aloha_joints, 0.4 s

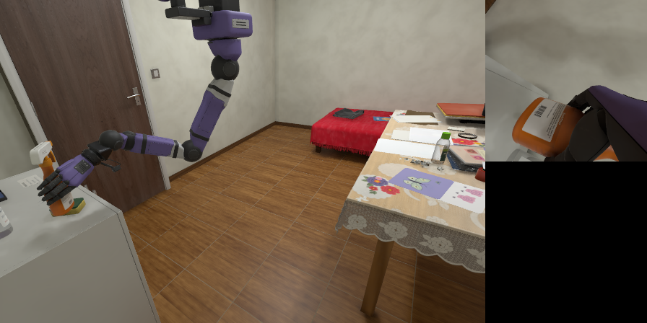R joints 32 25 96 -46 -47 -48, 629 -230 187, 66 -57 -49, 66 75 0, 74, tips 16 0 123, 22 91 122, 5 87 123, -13 84 119, -28 85 105. Torso joints 209. Base. Camera 793 642 562, -73 -54 -43, -57 82 -6
[0.566, 0.428, 1.675, -0.803, -0.823, -0.833, 0.79, 0.016, 0.000, 0.123, 0.022, 0.091, 0.122, 0.005, 0.087, 0.123, -0.013, 0.084, 0.119, -0.028, 0.085, 0.105, 0.209, 0.000, 0.000, 0.000]

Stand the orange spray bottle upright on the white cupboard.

[0.526, 0.434, 1.485, -0.640, -0.697, -1.016, 0.63, 0.014, 0.014, 0.122, 0.021, 0.076, 0.123, 0.005, 0.085, 0.123, -0.013, 0.085, 0.119, -0.028, 0.086, 0.106, 0.209, 0.000, 0.000, 0.000]
